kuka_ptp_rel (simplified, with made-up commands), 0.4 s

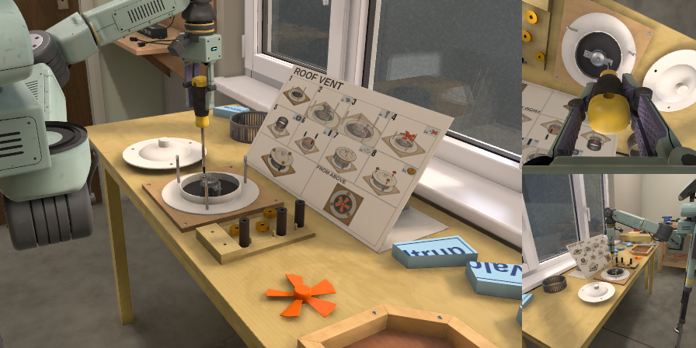R joints -85 111 73 82 71 109 156, 629 341 231, 0 0 -100, -34 94 0, 35. Torso joints 580. Base. Camera 135 -740 568, 47 78 -40, 86 -51 1

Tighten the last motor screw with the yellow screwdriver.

PTP_REL {A1 -0.66, A2 1.95, A3 2.24, A4 -0.02, A5 -2.04, A6 -1.91, A7 -41.53}
GRIP(26.0)
